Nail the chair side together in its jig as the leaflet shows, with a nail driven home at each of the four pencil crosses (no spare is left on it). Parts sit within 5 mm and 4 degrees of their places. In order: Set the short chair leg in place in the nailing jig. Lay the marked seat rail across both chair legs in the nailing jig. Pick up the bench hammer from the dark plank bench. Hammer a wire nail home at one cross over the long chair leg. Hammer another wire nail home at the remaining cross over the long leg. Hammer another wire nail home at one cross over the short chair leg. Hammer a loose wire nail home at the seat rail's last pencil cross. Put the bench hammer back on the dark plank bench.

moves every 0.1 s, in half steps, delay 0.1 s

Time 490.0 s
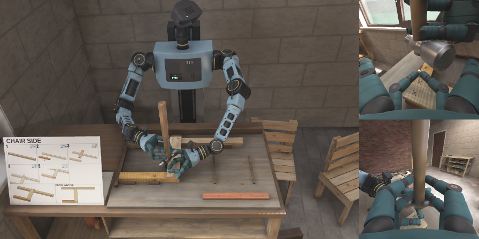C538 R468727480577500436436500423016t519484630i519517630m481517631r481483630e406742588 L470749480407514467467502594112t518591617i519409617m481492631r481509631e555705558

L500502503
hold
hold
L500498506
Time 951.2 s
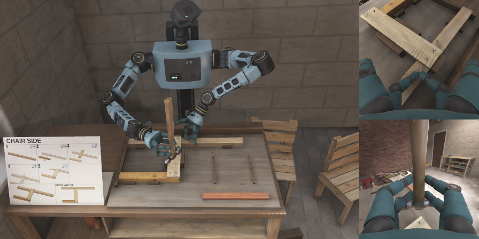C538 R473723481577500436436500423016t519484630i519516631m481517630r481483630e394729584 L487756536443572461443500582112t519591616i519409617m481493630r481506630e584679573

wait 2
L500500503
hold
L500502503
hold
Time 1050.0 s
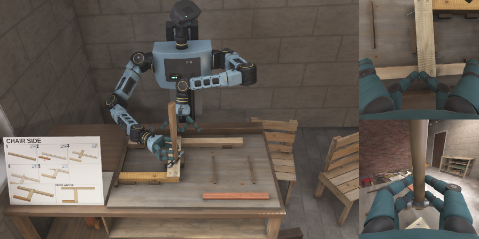C538 R476728479577499436436499423016t518484630i519516631m481517631r481483630e399732583 L482741531494591460400495503112t519591616i519409617m481492631r481508631e561686562

L479506506512444495500
L480504504513444498500
L482506506511444499500
L482508506510444501500
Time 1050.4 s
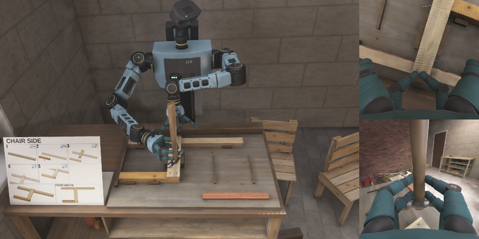C538 R476728479577499436436499423016t519484630i519516631m481517631r481483630e399732583 L479743531507594467404498473112t519591616i519409617m481492631r481508631e552685561

L484510507509444502500
L484514510507444504500
L487516510506444505500
L487516510505442507500
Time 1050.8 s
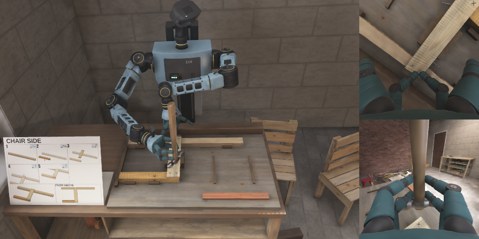C538 R476728479577499436436499423016t519484630i519516631m481517631r481483630e399732583 L475745532517596478422499437112t519591616i519409617m481492631r481508631e541688561

L487516510503442508500
L487516510503442508500
L488514508503444508500
L488516508505444507500
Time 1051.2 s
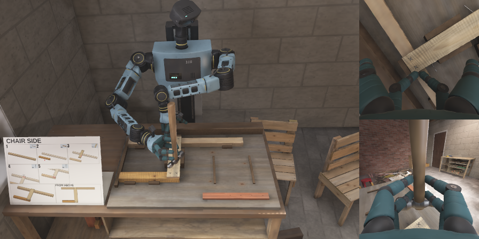C538 R476728479577499436436499423016t519484630i519516631m481517631r481483630e399732583 L473748534519597486446498416112t519591616i519409617m481492631r481508631e537690561

L488516508505444507500
L488516508503444508500
L488514508503448508500
L491510508502460507500
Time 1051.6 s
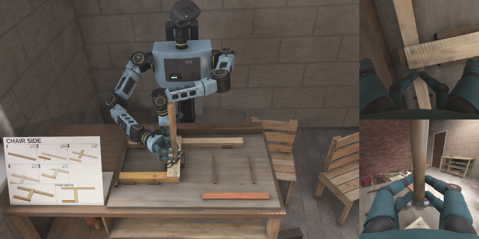C538 R476728479577499436436499423016t519484630i519516631m481517631r481483630e399732583 L471751535518598495478499402112t519591616i519409617m481492631r481508631e534693562

L495506506502474504500
hold
L502500504502494501500
hold
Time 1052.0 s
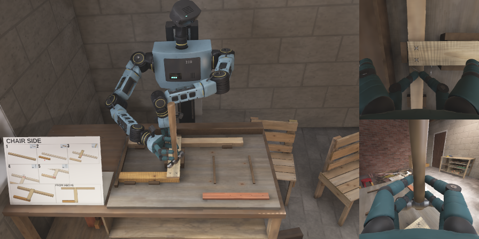C538 R476728479577499436436499423016t519484630i519516631m481517631r481483630e399732583 L469753536516599499494500400112t519591616i519409617m481492631r481508631e533695562

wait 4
L504500501
hold
hold
L503498503
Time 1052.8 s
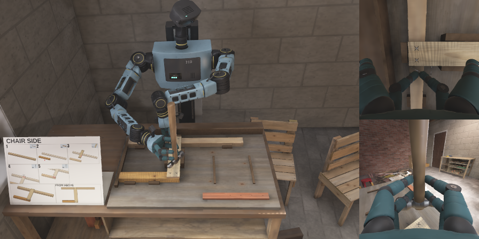C538 R476728479577499436436499423016t519484630i519516631m481517631r481483630e399732583 L470753535516599500494501400112t519591616i519409617m481492631r481508631e533695562

hold
hold
Lm500504498r500497498
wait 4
Lm500502499
hold
hold
hold
L503502503
L505506504
L505512504
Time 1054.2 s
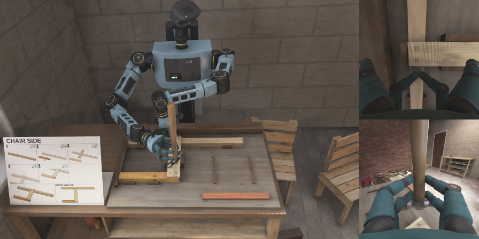C538 R476728479577499436436499423016t519484630i519516631m481517631r481483630e399732583 L470753535516599500494501400112t519591616i519409617m481493630r481507630e533695562

L505514504
L503514503
L504514501
L504512501
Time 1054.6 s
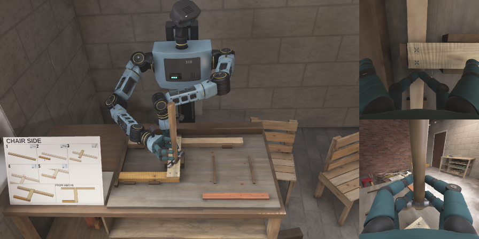C538 R476728479577499436436499423016t519484630i519516631m481517631r481483630e399732583 L470756536516599500494501400112t519591616i519409617m481493630r481507630e534696562

L503510503
L503508503
hold
L503502503
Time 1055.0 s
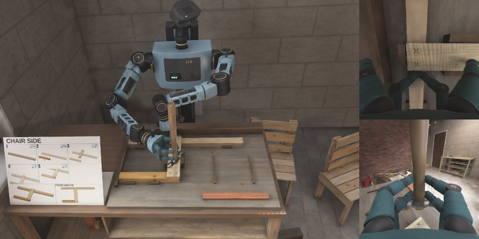C538 R476728479577499436436499423016t519484630i519516631m481517631r481483630e399732583 L470758535516599500494501400112t519591616i519409617m481493630r481507630e534697561

L503502503
hold
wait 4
L502500504
hold
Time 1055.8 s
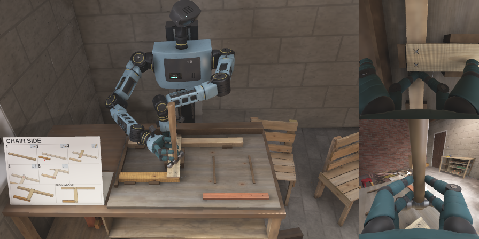C538 R476728479577499436436499423016t519484630i519516631m481517631r481483630e399732583 L470758536516599500494501400112t519591616i519409617m481493630r481507630e534697561

hold
Lr500496499
Lr500494498
L503500505r500492497
L502500507r500494498
L502500510r500497499
L502498510r500498499
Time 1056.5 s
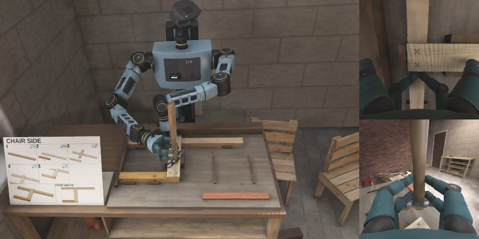C538 R476728479577499436436499423016t519484630i519516631m481517631r481483630e399732583 L470758536515599500494501400112t519591616i519409617m481493630r481506630e534697561

L502500510r500499499
L502500510
L502500510
L502500510r500497499
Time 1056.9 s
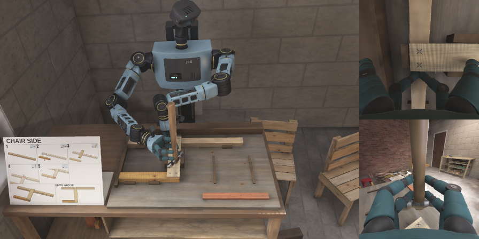C538 R476728479577499436436499423016t519484630i519516631m481517631r481483630e399732583 L470758537515599500494500400112t519591616i519409617m481493630r481507630e535697561

L502500510
L502498510r500498499
L503498508
L502500507
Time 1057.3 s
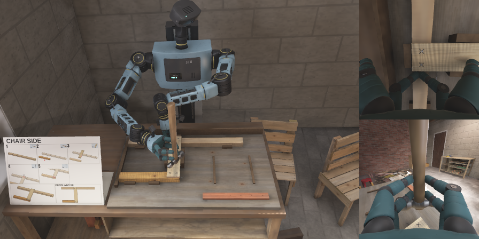C538 R476728479577499436436499423016t519484630i519516631m481517631r481483630e399732583 L470758539515599500494501400112t519591616i519409617m481493630r481507630e535697561

L500500506
L498500506
L496498505
L495498503
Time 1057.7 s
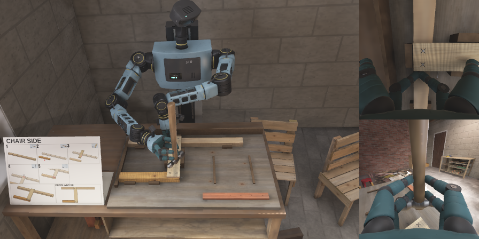C538 R476728479577499436436499423016t519484630i519516631m481517631r481483630e399732583 L470758539516599500494501400112t519591616i519409617m481493630r481507630e535697561

L495500503
L495500503
L495500503
L495498503
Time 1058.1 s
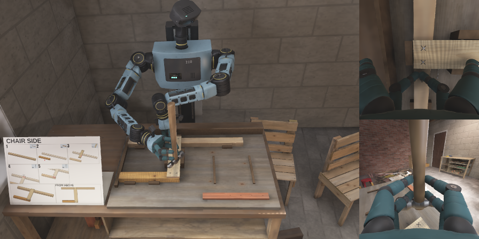C538 R476728479577499436436499423016t519484630i519516631m481517631r481483630e399732583 L469758539516599500494501400112t519591616i519409617m481493630r481507630e533697562

L495498503
L495500503
hold
L496498505
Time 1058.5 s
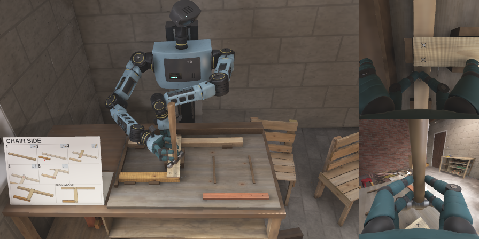C538 R476728479577499436436499423016t519484630i519516631m481517631r481483630e399732583 L467758539516599500494501400112t519591616i519409617m481493630r481507629e532697562

L496498505
L496498502
L502498501
hold
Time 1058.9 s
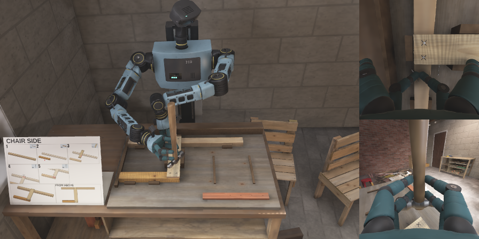C538 R476728479577499436436499423016t519484630i519516631m481517631r481483630e399732583 L466758539516599500494501400112t519591616i519409617m481493630r481507630e531697562

L507494504
L506490502
L504486501
L502486501
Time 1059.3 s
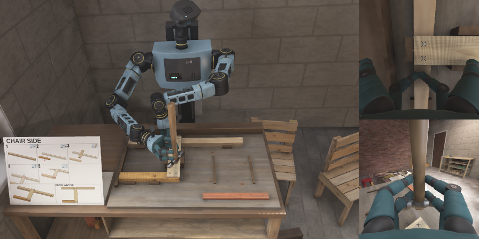C538 R476728479577499436436499423016t519484630i519516631m481517631r481483630e399732583 L467757539516599500494501400112t519591616i519409617m481493630r481507630e532697562

L494484500
L486484501
Rm500463476r500537477 L483482501
L483484501
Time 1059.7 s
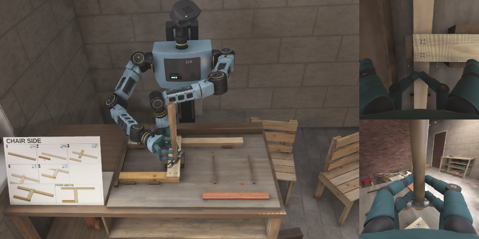C538 R476728479577499436436499423016t519484630i519516631m481517631r481483630e399732583 L465754539516599500494501400112t519591616i519409617m481493630r481507630e529696563

hold
L496494502
hold
hold
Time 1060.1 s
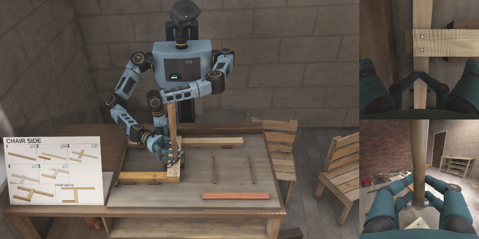C538 R476728479577499436436499423016t519484630i519516631m481517631r481483630e399732583 L463753539516599500494501400112t519591616i519409617m481493630r481507630e528695563

hold
R502488504 L507490501500506500500
R500478503 L513480498498514499500
R497464503 L521464494498526499500
R492456506 L526454491498536496500
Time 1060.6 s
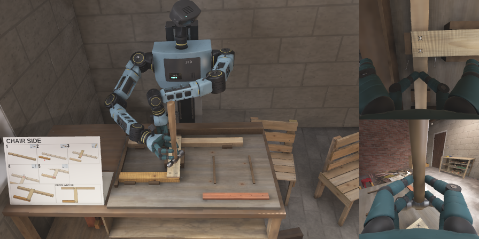C538 R475725479577499436436499423016t519484630i519516631m481517631r481483630e398731583 L465750538516599498486500401112t519591616i519409617m481493630r481507630e529694563

R479452509 L529458491497544495500
R465456510 L528468492495550493500
R457458510 L525480492494552495500
R457464510 L524486494494554492500
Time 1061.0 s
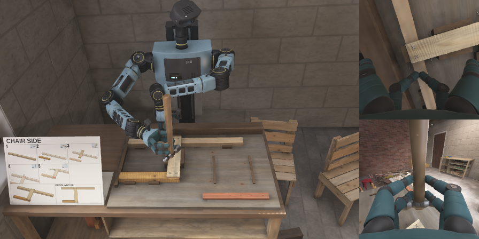C538 R471718480577499436436499423016t519484630i519516631m481517631r481483630e394727583 L469744536518598492462499407112t519591616i519409617m481493630r481507630e533690562

R467470508 L524488494494554492500
R478478507e486486504 L524488494494554492500
L525488495492554493500
L525488495492554493500
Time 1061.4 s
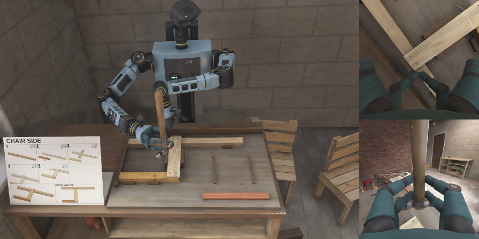C538 R465714481577499436436499423016t519484630i519516631m481517631r481483630e389724585 L473742534517597481430498428112t519591616i519409617m481493630r481507630e539687562

R502496504 L524488494492554493500
L525490492494554492500
L524490494495554493500
L525490495494554495500
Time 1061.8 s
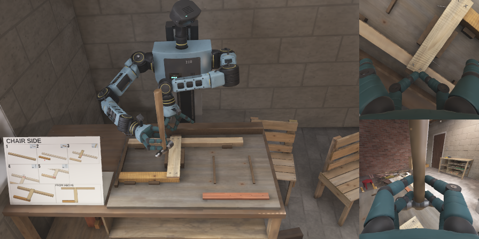C538 R465714481577499436436499423016t519484630i519516631m481517631r481483630e389724585 L477741532514595472412499452112t519591616i519409617m481493630r481507630e544685561

L524490497491552498500
L524492497490552499500
L523496498489554501500
L523496501489554504500
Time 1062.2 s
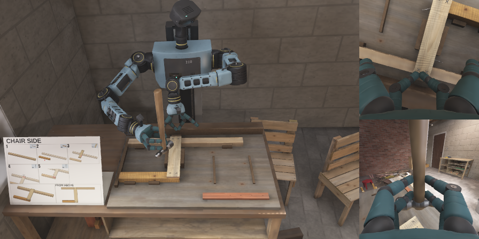C538 R465714481577499436436499423016t519484630i519516631m481517631r481483630e389724585 L481739531505593464401499484112t519591616i519409617m481493630r481507630e553684561

L523496501488554505500
L523496501488552505500
L521498500489554504500
L523498498489554504500
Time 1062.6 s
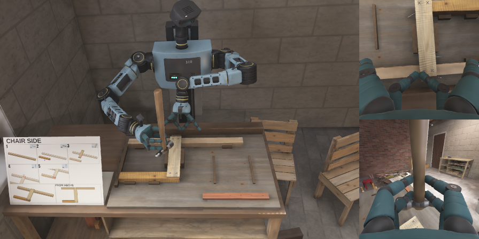C538 R465714481577499436436499423016t519484630i519516631m481517631r481483630e389724585 L484739531489590458402496517112t519591616i519409617m481493630r481507630e564685563

L523498498489554504500
L523496498488552505500
L521496500489554504500
L521496500489554504500
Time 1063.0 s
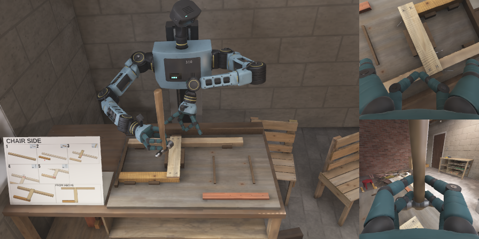C538 R465714481577499436436499423016t519484630i519516631m481517631r481483630e389724585 L487739530473587458413496549112t519591616i519409617m481493630r481507630e576688566

L521498497489552504500
L521498497489550504500
L517498499490540505500
L513496500492528503500
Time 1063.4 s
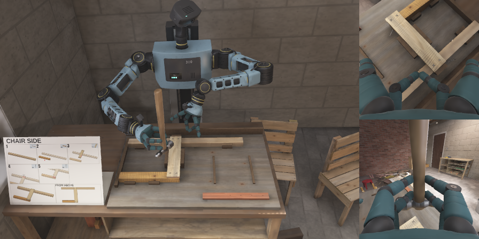C538 R465714481577499436436499423016t519484630i519516631m481517631r481483630e389724585 L491738529457583464435499576112t519591616i519409617m481493630r481507630e588692572

R500496503 L506498502496516502500
hold
hold
hold
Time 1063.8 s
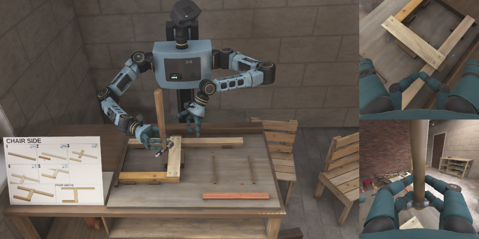C538 R465714481577499436436499423016t519484630i519516631m481517631r481483630e389724585 L491738529454582466441500580112t519591616i519409617m481493630r481507630e589693573

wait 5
L499498502e494492498
L495498490496498505500e496488499
L491494471487494512500e497488500
L485488447475492523500e500484503
